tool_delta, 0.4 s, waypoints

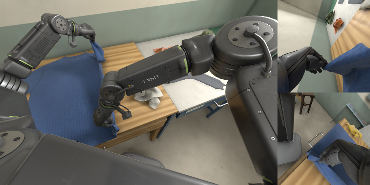R -115 431 151, 19 98 10, -87 22 -45, 0, tips 11 35 105, 18 46 107, 2 45 106, -11 38 102, -23 40 92. L -266 328 599, -12 87 48, -80 20 -56, 0, tips 11 -49 101, 19 -39 105, 3 -41 107, -11 -38 102, -23 -40 92. Base. Head 14 54. Camera 640, 0 82 58, 100 0 0

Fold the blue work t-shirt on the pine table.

R499509491505500500500t507536479i498477489m502489494r500499499l500500500 L478524476504500501501t506476484i496518490m501512493r500500500l500500500 B500500500
